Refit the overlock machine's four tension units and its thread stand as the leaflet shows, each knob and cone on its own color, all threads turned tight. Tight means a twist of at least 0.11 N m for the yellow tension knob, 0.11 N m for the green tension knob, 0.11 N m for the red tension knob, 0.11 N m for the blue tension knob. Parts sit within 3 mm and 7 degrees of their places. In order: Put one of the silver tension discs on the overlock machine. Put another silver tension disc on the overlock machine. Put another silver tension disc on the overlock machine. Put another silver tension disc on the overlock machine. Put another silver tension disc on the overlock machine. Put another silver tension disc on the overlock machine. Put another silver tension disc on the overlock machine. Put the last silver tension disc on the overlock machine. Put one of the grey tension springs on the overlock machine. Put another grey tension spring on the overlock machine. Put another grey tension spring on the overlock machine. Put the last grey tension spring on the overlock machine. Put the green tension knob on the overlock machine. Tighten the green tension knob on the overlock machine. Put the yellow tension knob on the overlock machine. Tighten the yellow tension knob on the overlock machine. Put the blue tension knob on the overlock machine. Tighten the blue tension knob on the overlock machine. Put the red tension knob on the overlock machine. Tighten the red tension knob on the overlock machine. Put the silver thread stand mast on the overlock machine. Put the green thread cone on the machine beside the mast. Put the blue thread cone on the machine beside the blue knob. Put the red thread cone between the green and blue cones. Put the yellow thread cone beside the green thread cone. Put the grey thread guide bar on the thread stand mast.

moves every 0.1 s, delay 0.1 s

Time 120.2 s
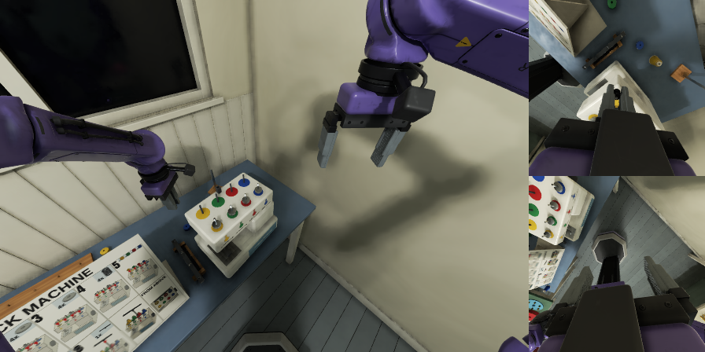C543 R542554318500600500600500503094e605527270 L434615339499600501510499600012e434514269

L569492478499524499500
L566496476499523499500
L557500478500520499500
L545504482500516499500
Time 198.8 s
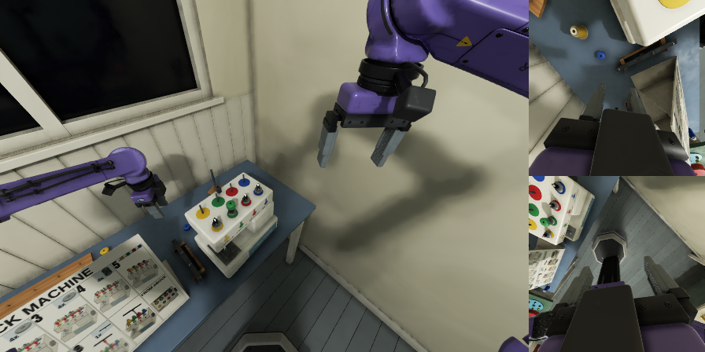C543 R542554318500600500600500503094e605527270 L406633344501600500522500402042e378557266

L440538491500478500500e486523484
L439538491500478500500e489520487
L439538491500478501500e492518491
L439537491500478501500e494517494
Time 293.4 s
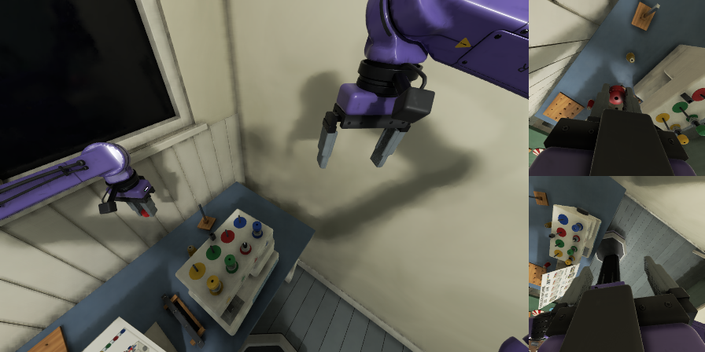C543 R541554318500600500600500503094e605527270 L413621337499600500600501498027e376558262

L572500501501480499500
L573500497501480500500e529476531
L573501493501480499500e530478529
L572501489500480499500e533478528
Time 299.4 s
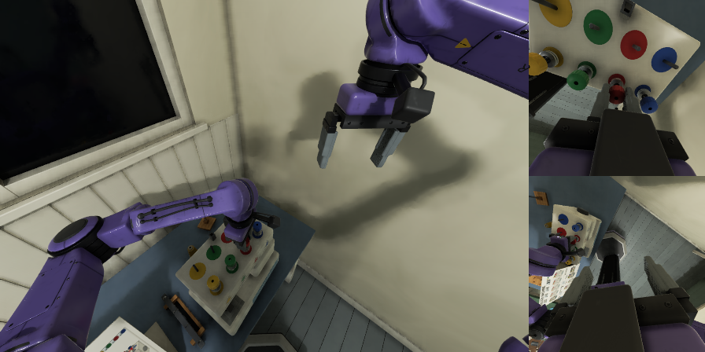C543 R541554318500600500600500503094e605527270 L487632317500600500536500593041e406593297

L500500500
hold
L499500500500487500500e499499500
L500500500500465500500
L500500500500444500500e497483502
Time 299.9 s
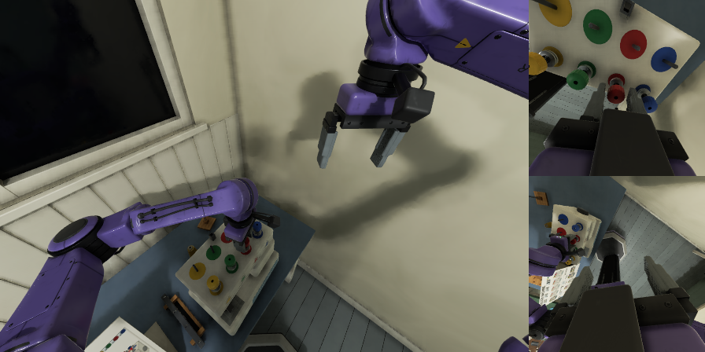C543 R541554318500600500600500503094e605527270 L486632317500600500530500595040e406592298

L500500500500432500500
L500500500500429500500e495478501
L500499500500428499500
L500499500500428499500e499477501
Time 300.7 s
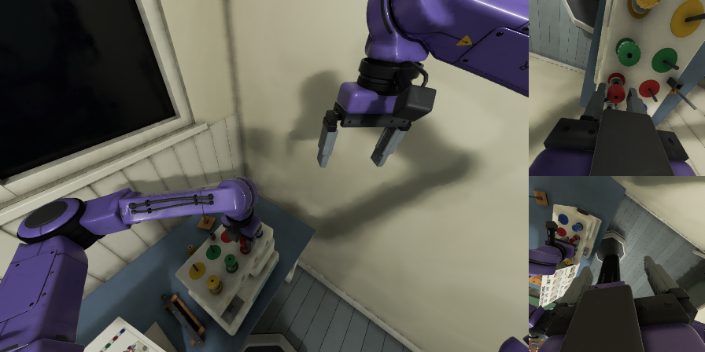C543 R541554318500600500600500503094e605527270 L486631317500600500404500529040e404576298

L500500499500428500500
L500499499500428500500e502479499
L500499500500428500500
L500499500500428500500e502479498
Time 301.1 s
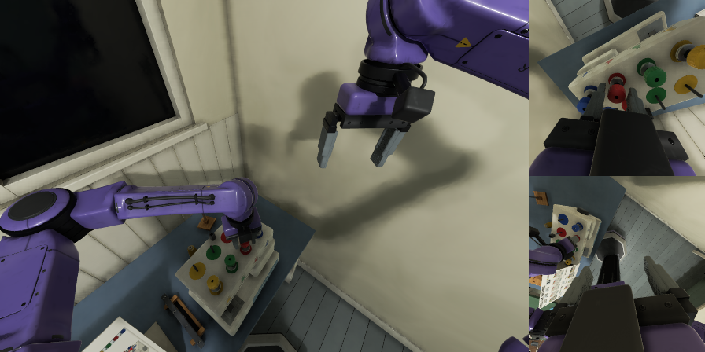C543 R541554318500600500600500503094e605527270 L486632317500600500414500449040e405569298

L500500500500428500500
L500500500500428500500e503477497
L500500500500428500500
L500500500500428500500e506478497
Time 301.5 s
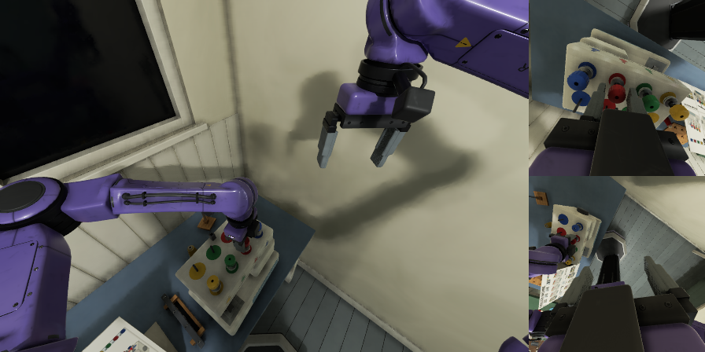C543 R541554318500600500600500503094e605527270 L487632317500600500479500402040e406561297

L500499500500428500500
L500499500500428500500e507476495
L500499500500428500500
L500500500500428499500e509474493
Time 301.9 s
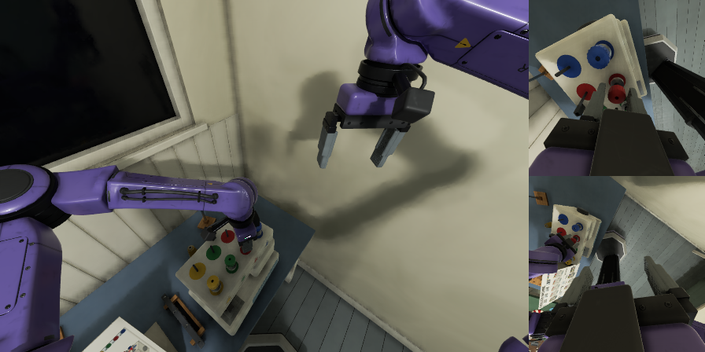C543 R541554318500600500600500503094e605527270 L486632317499600500558501419040e409552295

L500500499500428499500e510475493
L500500500500428499500
L500500500500428500500e514474492
L500499500500428500500
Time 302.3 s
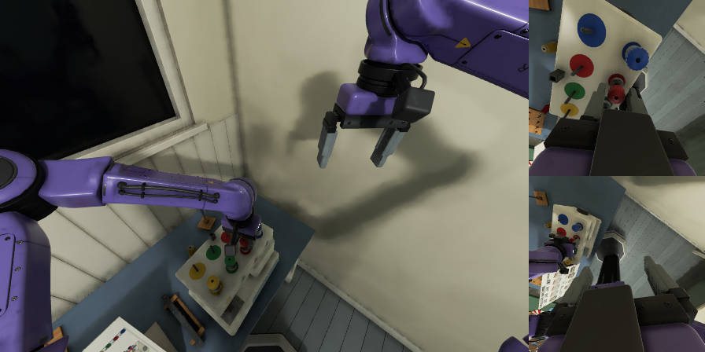C543 R541554318500600500600500503094e605527270 L487632316500600500599500488040e413543293

L500499500500428500500e517473490
L500499500500441500500
L500500500500463500500
hold
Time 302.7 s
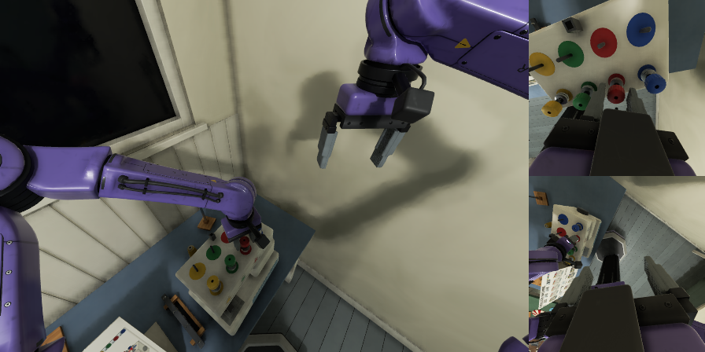C543 R541554318500600500600500503094e605527270 L486632317500600500579500561040e418536290

hold
L499500500500500500460
hold
hold
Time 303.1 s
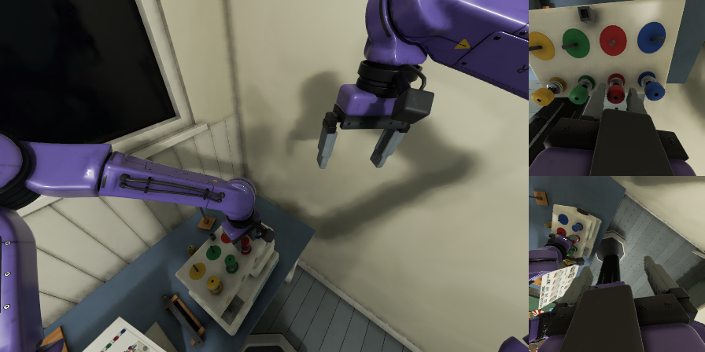C543 R541554318500600500600500503094e605527270 L486632316500600500574500567028e419535290

hold
L501500500500512499500
L501500500500534500500e489515506
L501500500500555500500
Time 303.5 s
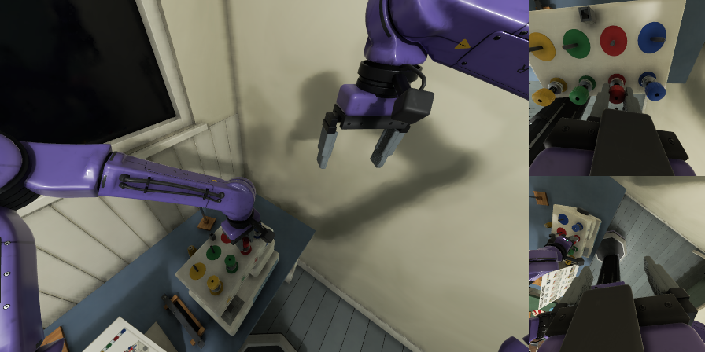C543 R541554318500600500600500503094e605527270 L486632317500600500578500562028e418536290

L500500500500568500500e481529511
L500500500500572500500
L500500500500572500500e483531510
L500500500500572500500
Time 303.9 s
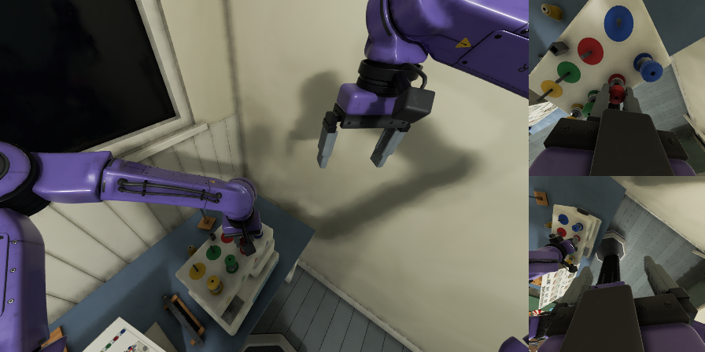C543 R541554318500600500600500503094e605527270 L486632316500600500600500492028e412545294

L500500500500572500500e487529507
L500500500500572500500
L500500500500572500500e490527506
L499500500500572500500
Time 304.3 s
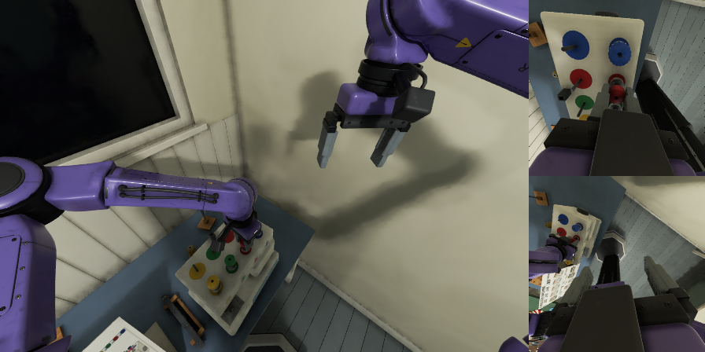C543 R541554318500600500600500503094e605527270 L487632316500600500561500421028e408554296

L499500500500572500500e493527505
L499500500500572500500
L499500501500572500500e495528504
L499500501500572500500
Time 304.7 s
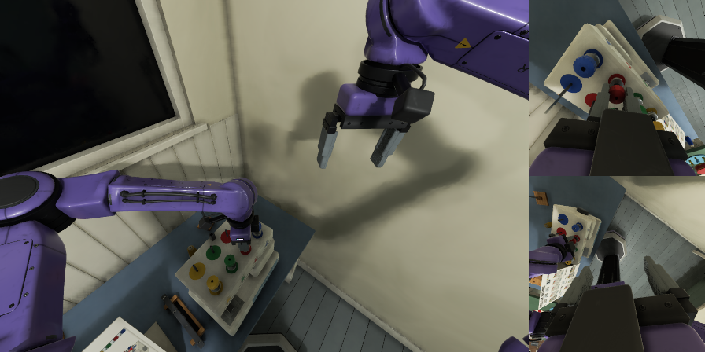C543 R541554318500600500600500503094e605527270 L486632316500600500483500401028e406563297

L499500501500572500500e497526503
L499500501500572500500
L499500501500572500500e499525502
L499500501500572500500
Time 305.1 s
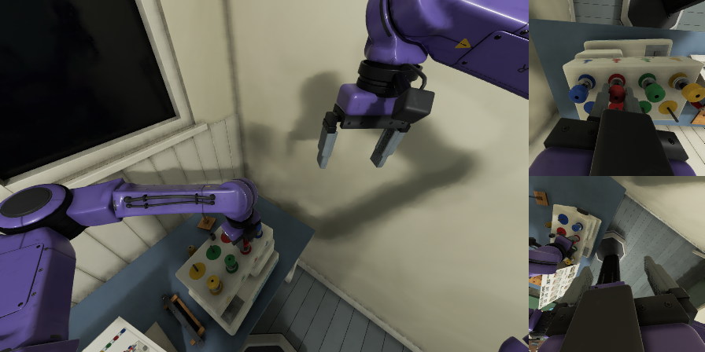C543 R541554318500600500600500503094e605527271 L486632316500600500416500446028e405571298

L499500501500572500500e499525501
L500500502501572500500
L500500502501572500500e500525500
L500500502501572500500
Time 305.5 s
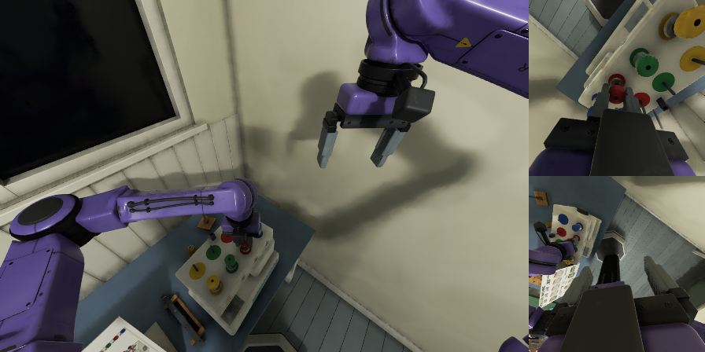C543 R541554318500600500600500503094e605527270 L486632316500600500403500526028e404578298

L500500501500572500500e503525500
L500500501500572500500
L500500501500572500500e504525499
L500500501500572500500
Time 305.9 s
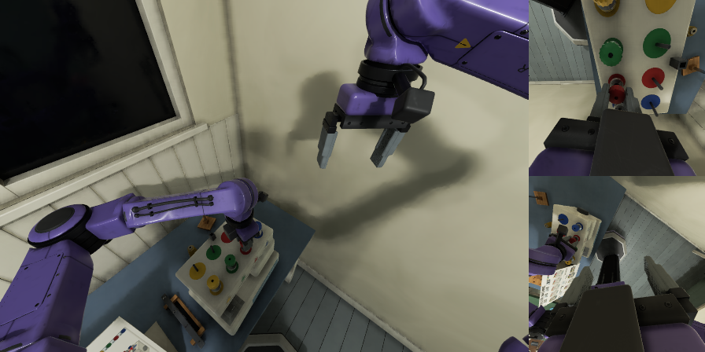C543 R541554318500600500600500503094e605527270 L486632316500600500454500589028e405586298

L501500501500572500500e504525498
L501500501500560500500
L501500501500538499500
hold
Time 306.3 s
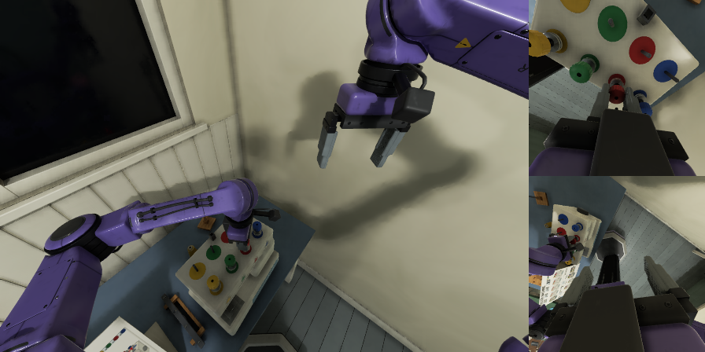C543 R541554318500600500600500503094e605527270 L486632317500600500528500596028e406593298

hold
hold
hold
L500500500500499500512
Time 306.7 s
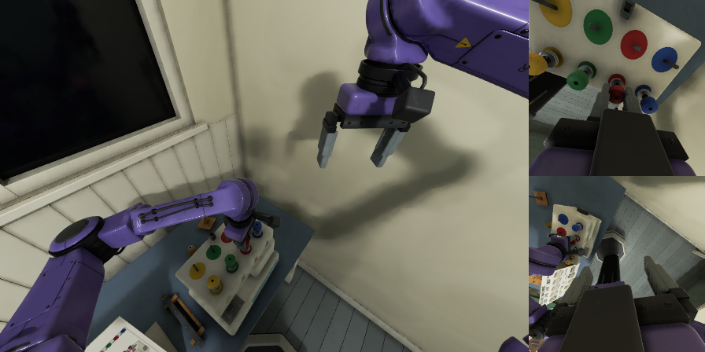C543 R541554318500600500600500503094e605527271 L486632317500600500536500593028e406593298

hold
hold
L501500500500500499500
L501500499500488499500
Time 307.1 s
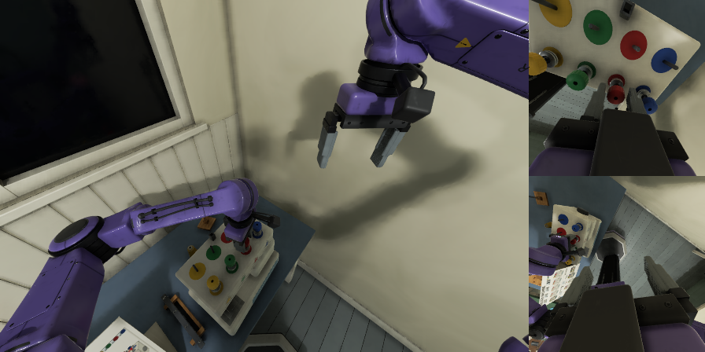C543 R541554318500600500600500503094e605527270 L486632317500600500536500593040e406593297

L501500499500466499500e498490501
L500500500500444500500
L500500500500432500500e496478502
L500499500500429500500
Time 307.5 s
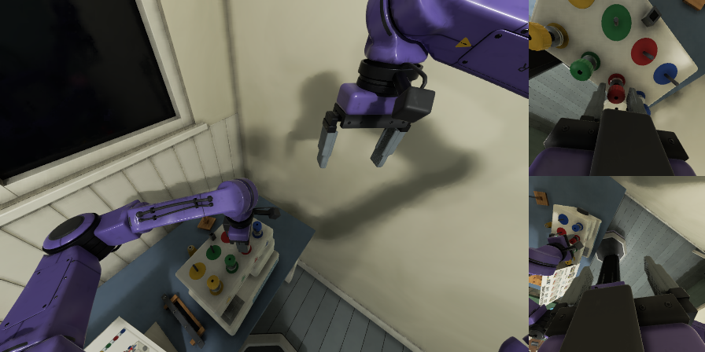C543 R541554318500600500600500503094e605527270 L486632317500600500487500599040e405588298

L500499500500428500500e497479501
L500499500500428500500
L500500500500428500500e499477501
L500500500500428500500e498477500
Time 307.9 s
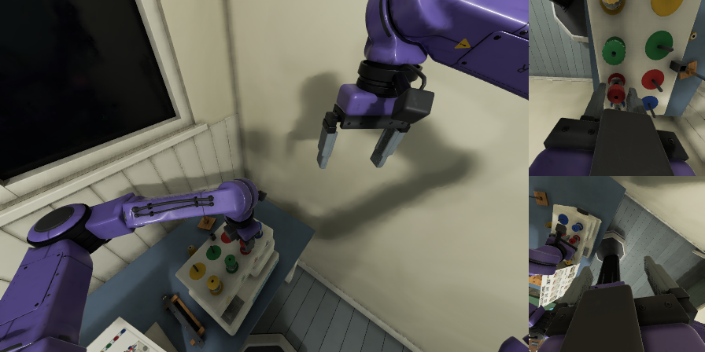C543 R541554318500600500600500503094e605527270 L487632317500600500418500557040e405581298

L500500500500428500500
L500499500500428500500e501478500
L500499500500428500500
L500500500500428500500e502478499
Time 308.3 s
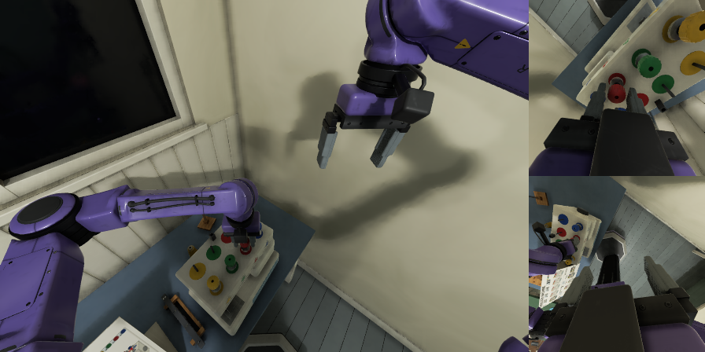C543 R541554318500600500600500503094e605527270 L487633317500600500402500478040e405574298

L500500500500428500500
L500500500500428500500e503478498
L500499500500428500500
L500499499500428500500e503477497
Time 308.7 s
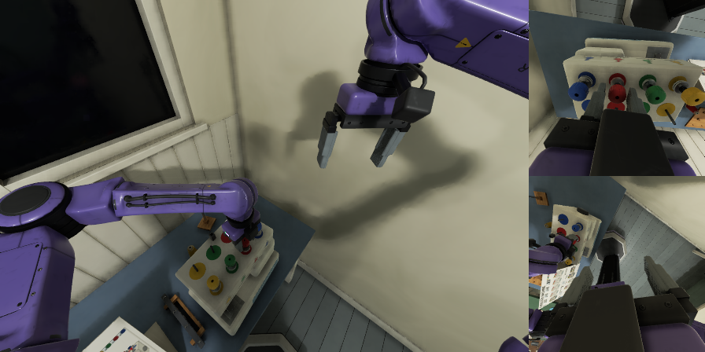C543 R541554318500600500600500503094e605527270 L487632317500600500450500413040e406565298

L500499500500428500500
L500500500500428500500e504476496
L500500500500428500500e506477496
L500500499500428500500
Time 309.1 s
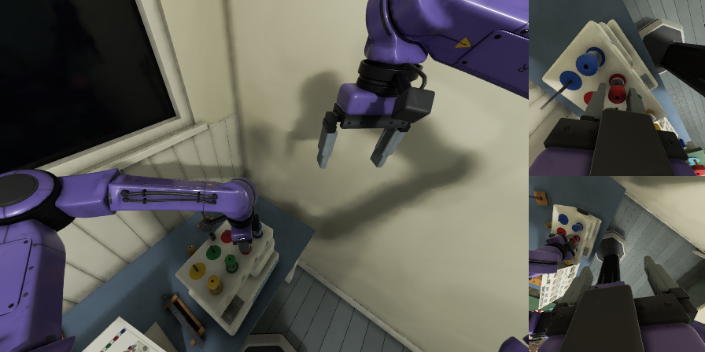C543 R541554318500600500600500503094e605527270 L487632317500600500531500405040e408557297

L500500499500428500500e508476495
L500500500500428500500
L500500500500428499500e510475493
L500499500500428500500
